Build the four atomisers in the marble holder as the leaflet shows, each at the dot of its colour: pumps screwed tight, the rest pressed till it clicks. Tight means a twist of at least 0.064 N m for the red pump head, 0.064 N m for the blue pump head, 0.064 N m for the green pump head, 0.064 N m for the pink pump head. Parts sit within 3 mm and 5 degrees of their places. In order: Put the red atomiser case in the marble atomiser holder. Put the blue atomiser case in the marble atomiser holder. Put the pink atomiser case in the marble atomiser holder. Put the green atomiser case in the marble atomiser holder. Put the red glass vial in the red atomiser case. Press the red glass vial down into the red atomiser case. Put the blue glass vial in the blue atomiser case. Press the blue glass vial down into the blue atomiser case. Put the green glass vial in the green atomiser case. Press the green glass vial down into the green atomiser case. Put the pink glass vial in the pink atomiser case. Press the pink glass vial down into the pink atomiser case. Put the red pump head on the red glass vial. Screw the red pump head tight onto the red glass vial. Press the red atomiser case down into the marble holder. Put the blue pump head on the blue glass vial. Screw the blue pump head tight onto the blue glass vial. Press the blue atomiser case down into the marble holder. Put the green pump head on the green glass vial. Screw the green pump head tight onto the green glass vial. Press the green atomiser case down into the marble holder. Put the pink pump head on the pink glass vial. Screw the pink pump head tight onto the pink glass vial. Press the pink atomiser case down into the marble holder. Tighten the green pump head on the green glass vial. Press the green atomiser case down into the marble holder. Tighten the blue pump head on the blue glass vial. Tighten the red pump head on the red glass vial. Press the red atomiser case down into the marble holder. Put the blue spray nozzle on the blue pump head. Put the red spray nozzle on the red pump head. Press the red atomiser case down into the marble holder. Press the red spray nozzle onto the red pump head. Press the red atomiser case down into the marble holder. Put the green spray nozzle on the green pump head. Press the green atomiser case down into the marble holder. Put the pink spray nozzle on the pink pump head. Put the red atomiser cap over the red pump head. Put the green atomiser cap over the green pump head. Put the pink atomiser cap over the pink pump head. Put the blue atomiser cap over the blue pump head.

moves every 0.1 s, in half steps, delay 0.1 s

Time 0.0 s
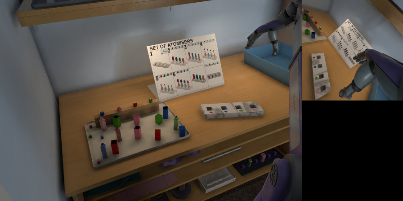C534 R610589466500600500434500575093t515490622i521603619m504605623r487605619l472601598e624550427

hold
B495501500
B482503500
R501498496 B466505500
B454507500
B447509500
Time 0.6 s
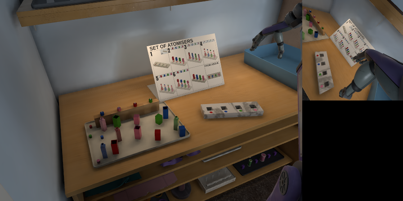C534 R615589459500600500434500575093t515490622i521603619m504605623r487605619l472601598e628550421

B450509500
B457507500
B471504500
hold
hold
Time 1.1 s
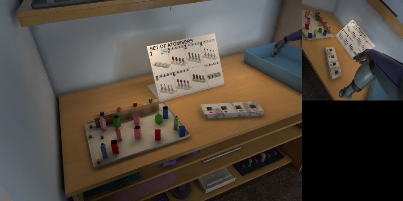C534 R627588440500600500434500575093t515490622i521603619m504605623r487605619l472601598e640550402

hold
R501498498
hold
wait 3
Rr500497501
Ri501500500m501500500r500478503l501490505
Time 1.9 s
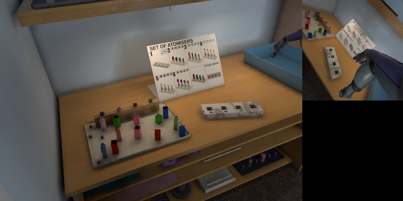C534 R626589440500600500434500575093t515490622i521603619m504605623r487605619l472601598e640550401

Ri502500500m502500500r501450493l503466506
Rr503434467l507442491
Rr503451460l508445473
Ri501500500r502478468l506464467
Rr501495485
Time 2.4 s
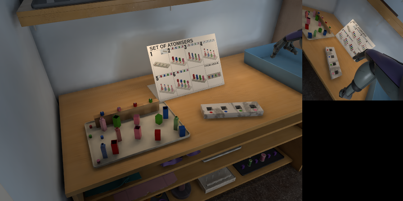C534 R626589441500600500434500575093t515490622i523603619m506605623r490535589l478540587e640550401

hold
R492500498t500503500i500498501m500498500r501498496l501499496
R475504493500502500500t500506500i500495502m500494500
R450510487t500509500i500492502m500491500l501500499
R418516482500504500500t500510500i500491503m500489500r500499499
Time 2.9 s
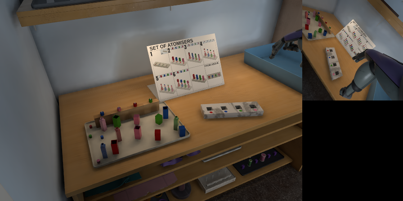C534 R625589440500600500434500575093t515493622i524601620m506603623r491532579l481532571e639551401

R396520478500506500500t500511500i500491502m500489500
R385524474500506500500t500511500i500493502m501489500
R383524472500506500500t500511500i500492501m501489500
R383524472500506500500t500508500i500491500m500489500
R383524472501506502500t500506500i500489500m500489500
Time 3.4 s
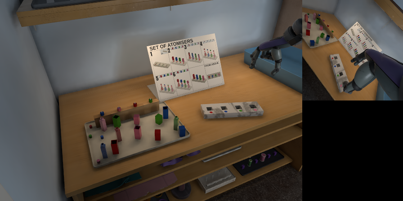C534 R599595434501600500438501579060t515510622i524587623m507584623r491531579l482532570e618556394

R383526474501506502500t500505500i500489500m500489500
R383526474499506502500t500505500i500489500m500495500
R383526474500508500500t500506500i500495500m500496500
R383524474500508500500t500507500i500496500m500498500
R385526472501508502500t500502499i500496500m500496499r500500499
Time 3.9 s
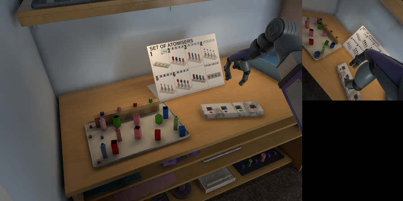C534 R570601427501600500443501582039t515519622i524573623m506573623r491531579l482532570e594562386

R385526472501506502500t500499500i500499500m500499500
R385528472499506502500t500501500
R383526474499508502500t500506499i500498499m500498499
R385526474499508502500t501519495i499491498m499491497r500499496l501500497
R386528475501508502500t500501500i500501500m500501500r500500499l500500501
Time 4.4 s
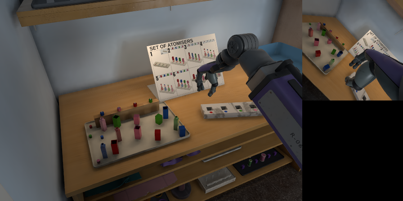C534 R542608421501600500449501586031t515524621i524569623m506570622r491531578l482532570e570567379

R385530472500508500500t499497501m500503501
R387530473500510500500r500500501
R386528475499510502500l500501501
R385530474501510502500
R387530473501510502500
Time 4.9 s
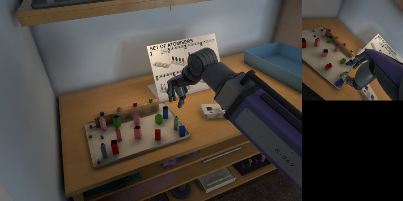C534 R514615414501600499456501590032t515524622i524571623m506571623r491531578l482532571e546573373

R387532473501510502500
R389532474499512502500
R390536476499512502500
R388536476500514500500
R389538474500514500500
